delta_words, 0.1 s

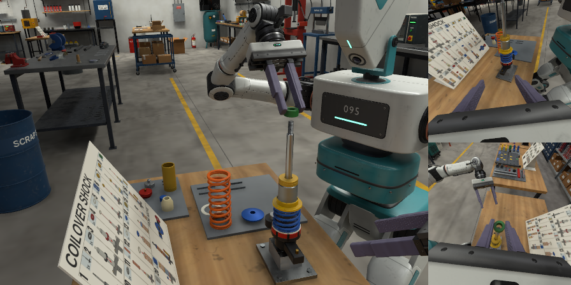R 162 210 722, 15 71 -69, -98 0 -21, 30. L 278 410 522, -55 57 61, 74 0 67, 88. Base. Camera 1357, -2 37 93, 100 4 0

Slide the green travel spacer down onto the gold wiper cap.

R down 8 close 9 L right 0 B500500500
